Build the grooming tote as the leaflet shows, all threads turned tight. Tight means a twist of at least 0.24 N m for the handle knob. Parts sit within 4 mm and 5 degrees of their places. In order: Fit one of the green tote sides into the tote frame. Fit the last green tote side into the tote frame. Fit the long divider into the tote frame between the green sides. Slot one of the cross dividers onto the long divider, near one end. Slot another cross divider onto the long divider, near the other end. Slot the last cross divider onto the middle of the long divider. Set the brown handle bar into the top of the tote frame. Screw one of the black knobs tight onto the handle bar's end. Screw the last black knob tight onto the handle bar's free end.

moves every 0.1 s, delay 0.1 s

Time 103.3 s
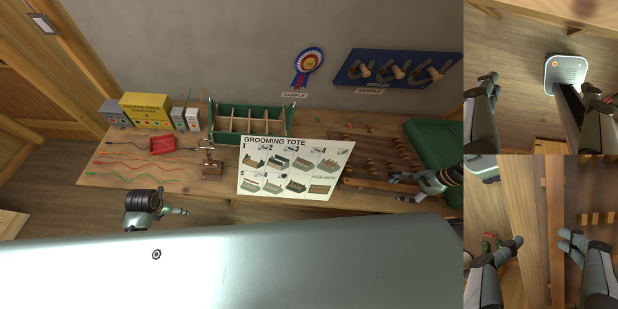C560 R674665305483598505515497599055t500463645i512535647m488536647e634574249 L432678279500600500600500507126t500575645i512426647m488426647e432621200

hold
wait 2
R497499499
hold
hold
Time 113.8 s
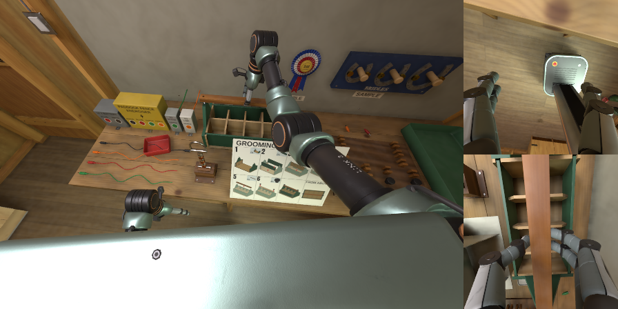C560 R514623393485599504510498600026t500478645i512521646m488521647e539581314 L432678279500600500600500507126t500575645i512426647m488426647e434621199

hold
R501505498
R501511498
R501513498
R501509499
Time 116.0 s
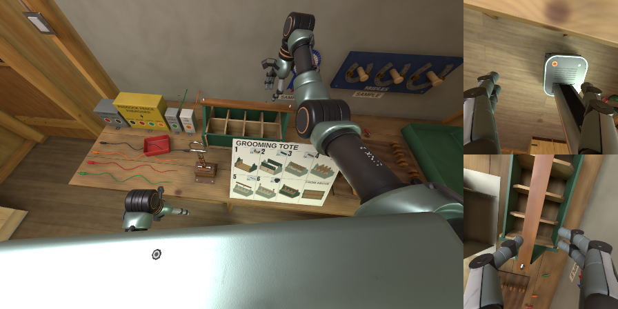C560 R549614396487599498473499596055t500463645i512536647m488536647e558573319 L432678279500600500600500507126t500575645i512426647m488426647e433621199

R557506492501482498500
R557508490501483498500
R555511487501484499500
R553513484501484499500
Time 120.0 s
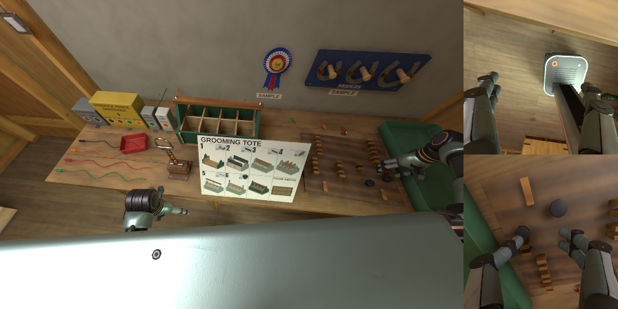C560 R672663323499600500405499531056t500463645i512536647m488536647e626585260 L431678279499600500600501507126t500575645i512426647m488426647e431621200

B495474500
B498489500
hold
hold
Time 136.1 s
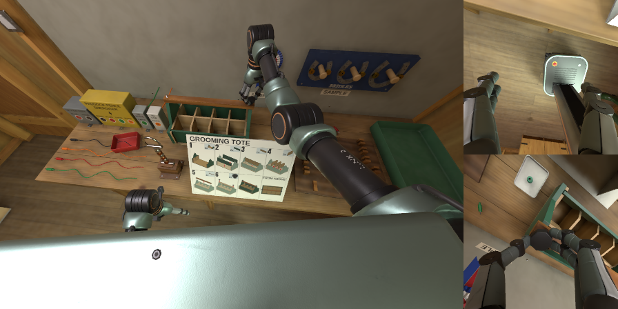C560 R519621392500600499403500474027t500477646i512521647m488521647e538576316 L432678279500600500600500507126t500575645i512426647m488426647e434621199

R501499496500557500500
R500499496500557500500t500516494i500488496m500488496
R500499496500558500500t500517494i500487496m500487496
R500499496500557501500t500518493i500486495m500486495
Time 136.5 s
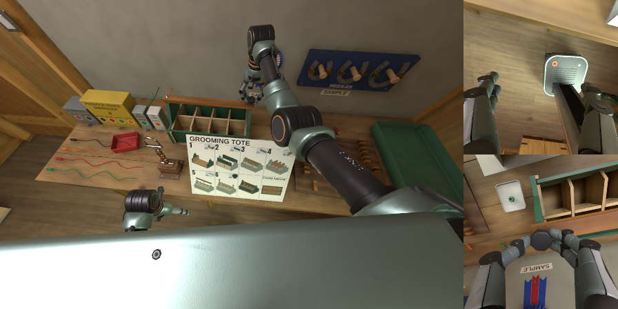C560 R519621392499600500415499553026t500477645i512521647m488521647e538577315 L432678279500600500600500507126t500575645i512426647m488426647e434621199

R499499496500557501500
R499499496500556500500
R498499497500557500500
R498499497500558500500
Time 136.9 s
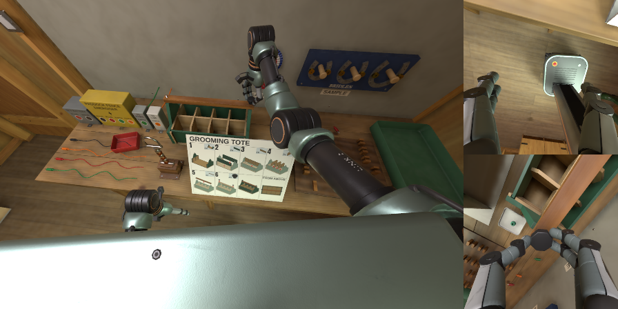C560 R519621392499600501480499598026t500477645i512521647m488521647e537578315 L432678279500600500600500507126t500575645i512426647m488426647e434621199

R498499497500557500500
R498499498500556501500
R498499498500557501500
R498499498500557501500
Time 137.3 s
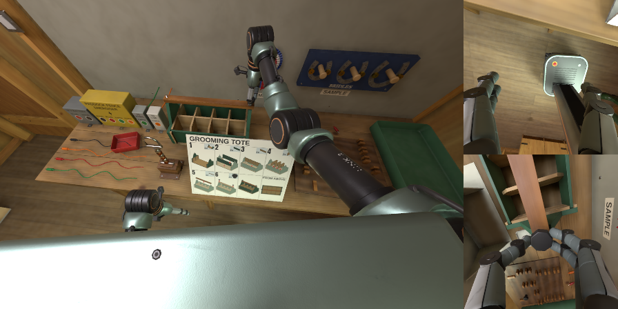C560 R519621392500600501556499583026t500478645i512522647m488521647e537578315 L432678279500600500600500507126t500575645i512426647m488426647e434621199

R498499499500556500500
R498499499500558500500
R498499499500557500500
R499499500500557501500
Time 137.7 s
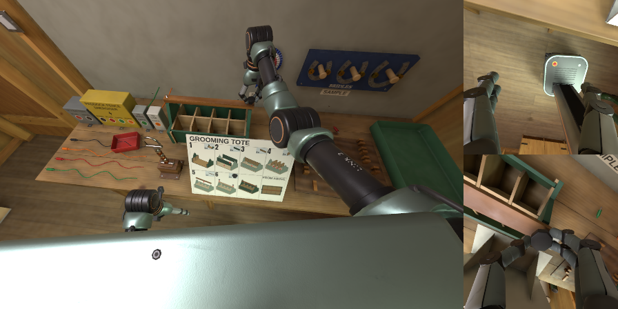C560 R519621392501600501596499527026t500478645i512522647m488521647e537577315 L432678279500600500600500507126t500575645i512426647m488426647e434621199

R499499500500558501500
R500499500500558500500
R500499500500558500500
R500499499500555500500
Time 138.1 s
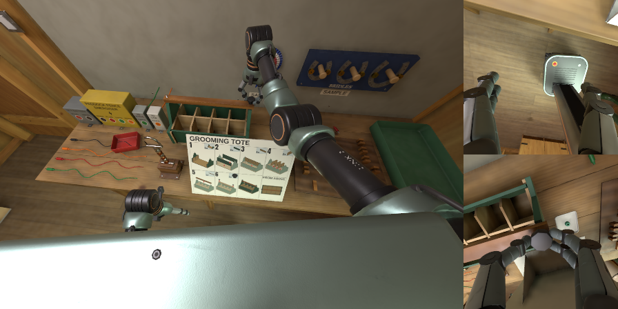C560 R519621392501600500580499440026t500478645i512522647m488521647e537575316 L432678279500600500600500507126t500575645i512426647m488426647e434621199

R500499499500547500500
R501499499500538500500
R501499499501522500500
R500499499501509500500
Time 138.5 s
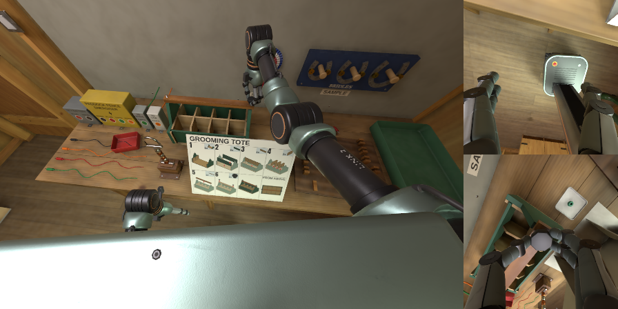C560 R519621392501600500547499412026t500478645i512522647m488521647e537575316 L432678279500600500600500507126t500575645i512426647m488426647e434621199

hold
hold
R500499499500497501500t500513496i500489497m500489497
R500499499500493501500t500504499i500496499m500496499
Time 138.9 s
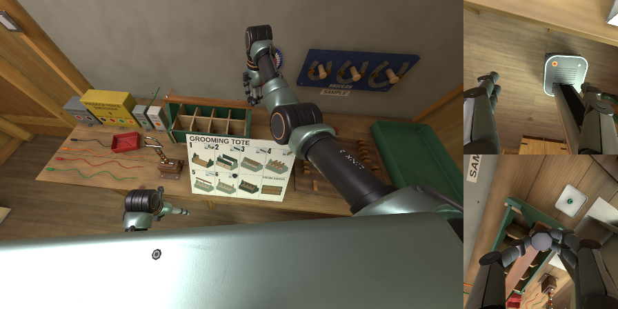C560 R519621392501600500546499411026t500478645i512522647m488521647e537575316 L432678279500600500600500507126t500575645i512426647m488426647e434621199

R500499499500485500500t500499500i500501500m500501500
R500499498500474500500t500498500i500502500m500502500
R500499498500461500500t500497500i500503500m500503500
R500499498500450500500t500496500i500503500m500504500
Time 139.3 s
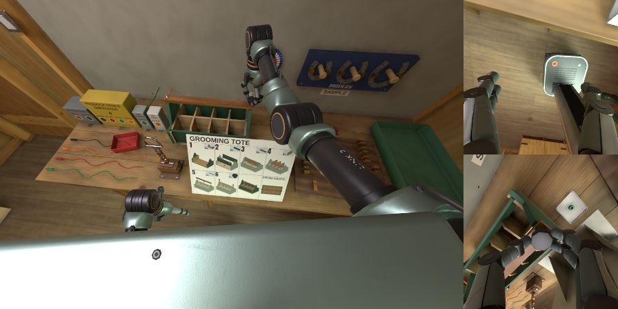C560 R519621392501600500574499433032t500475645i512525647m488523647e537575316 L432678279500600500600500507126t500575645i512426647m488426647e434621199

R500499498501443500500t500495500i500504500m500507500
R501499498501442500500t500497500m500505500
R501499498500443500500m500502500
R501499498500442500500
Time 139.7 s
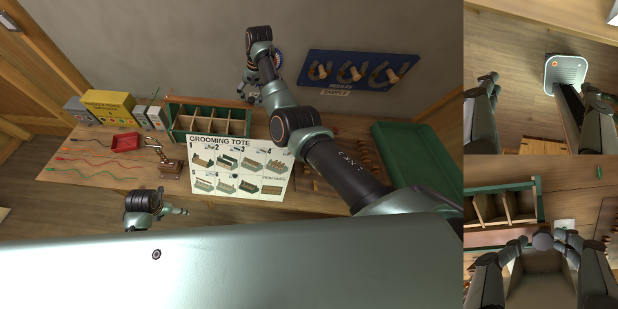C560 R518621392501600501599499517040t500471645i512529647m488529647e537577315 L432678279500600500600500507126t500575645i512426647m488426647e434621199

R501499497500442500500
R501499497500443500500
R501499498500442500500
R501499498500443500500
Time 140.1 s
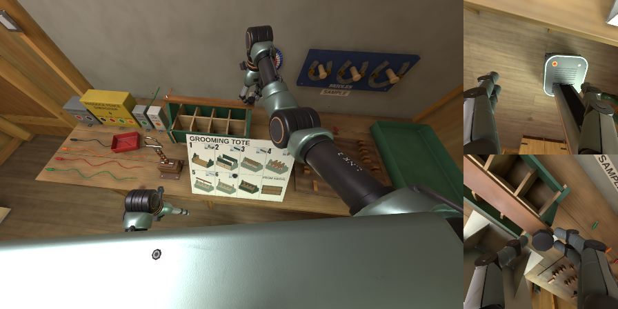C560 R519621392500600501556499583040t500471645i512529647m488528647e537578315 L432678279500600500600500507126t500575645i512426647m488426647e434621199

R502499498500442500500
R502499498500442500500
R501499498500443500500
R501499498500442500500
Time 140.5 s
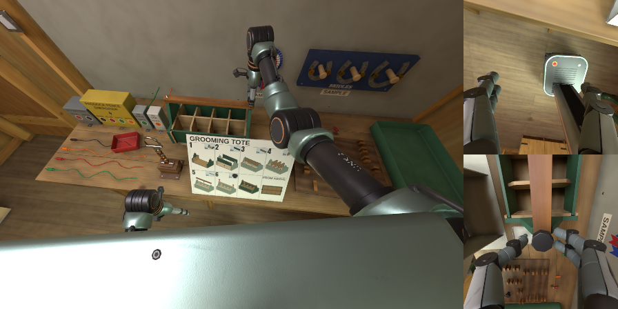C560 R519621391499600501488499599040t500471645i512529647m488528647e537578315 L432678279500600500600500507126t500575645i512426647m488426647e434621199

R501499499500442500500
R502499499500442500500
R502498499500442500500
R501499499500442500500
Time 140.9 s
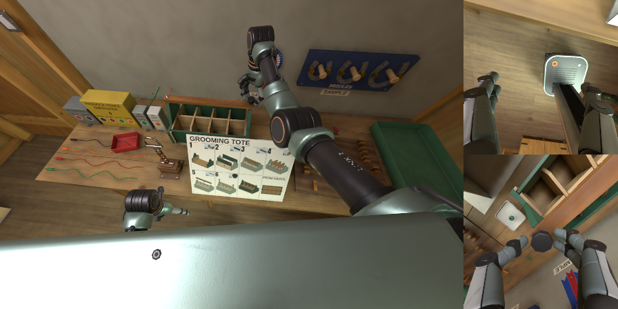C560 R519621391499600500413500550040t500471645i512529647m488528647e538578315 L432678279500600500600500507126t500575645i512426647m488426647e434621199

R501499500500442500500
R501499500500443500500
R501498499500442500500
R500499499500441500500
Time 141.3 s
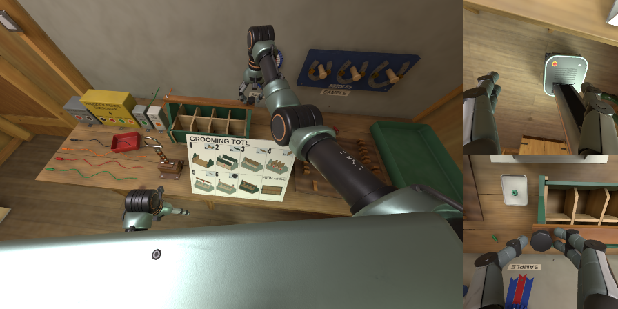C560 R519621392500600499402499481040t500471645i512529647m488528647e538576316 L432678279500600500600500507126t500575645i512426647m488426647e434621199

R500499499500442500500
R500499499500443500500
R500499499500443501500
R500499499500445501500
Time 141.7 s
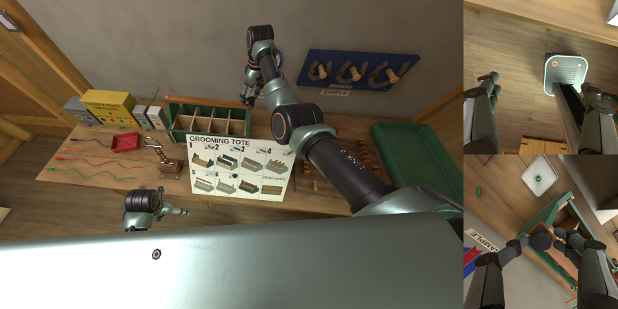C560 R519621392500600499455499411040t500471645i512529647m488528647e538575316 L432678279500600500600500507126t500575645i512426647m488426647e434621199

R500499499501452500500
R500499499501462500500
R500499498500478500500
hold
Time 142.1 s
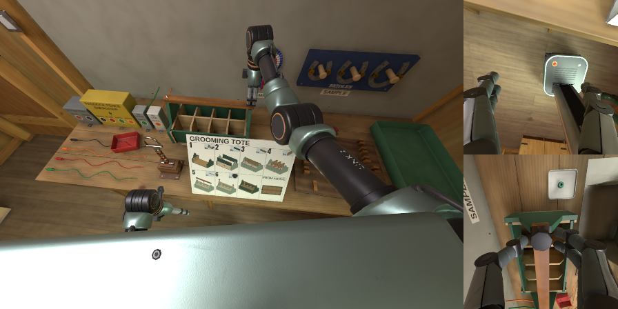C560 R519621392500600499499499400040t500471645i512529647m488528647e537575316 L432678279500600500600500507126t500575645i512426647m488426647e434621199

R501499498500499500500
hold
Rt500504500i500495499m500495499
R501499499500503500500t500505500i500494499m500494499
R501499499500505500500t500505500m500494500
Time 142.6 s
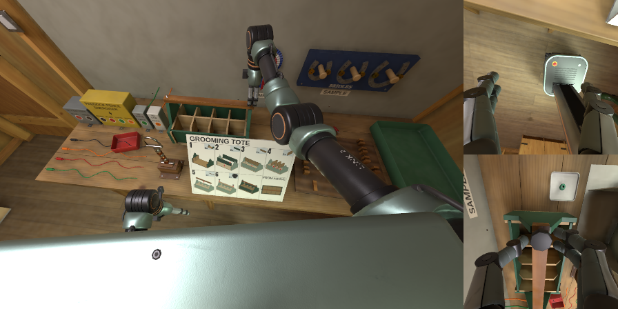C560 R519621392500600499496499400033t500474645i512525646m488524646e537575316 L432678279500600500600500507126t500575645i512426647m488426647e434621199

R501499499500506500500t500505500i500495500m500495500
R501499498500507500500t500501500i500496500m500495500
R501499498500515500500i500501500m500499500
R501499498500526500500t500507498i500496499m500495499
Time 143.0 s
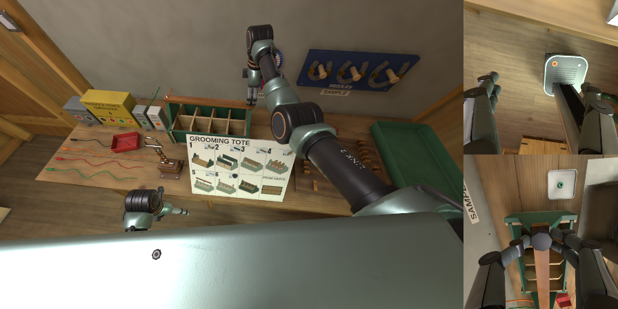C560 R519621392500600499485499401030t500475646i512523647m488522647e538575316 L432678279500600500600500507126t500575645i512426647m488426647e434621199

R501499498500540500500t500515495i500492497m500491497
R501499498500550500500t500519493i500488496m500487495
R501499498500555500500m500487495
R501499497500557500500i500488497m500486496
